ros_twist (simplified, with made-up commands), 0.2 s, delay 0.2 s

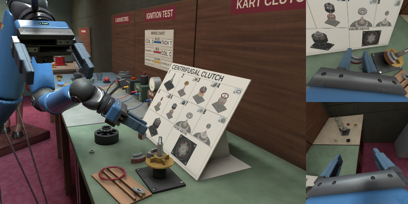R 548 -273 1168, 68 -49 -55, -59 -81 0, 90. L 565 108 939, 78 32 -54, 38 -93 0, 33. Base. Camera 830 -658 1234, -28 93 -25, 96 29 2

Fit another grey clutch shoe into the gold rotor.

right_twist: {linear: {x: 0.000, y: 0.000, z: 0.000}, angular: {x: 0.00, y: 0.00, z: 0.00}}
right_gripper: {position: 0.090}
left_twist: {linear: {x: 0.081, y: -0.187, z: 0.058}, angular: {x: 0.01, y: 0.00, z: 0.30}}
left_gripper: {position: 0.027}
cmd_vel: {linear: {x: 0.000, y: 0.000}, angular: {z: 0.00}}
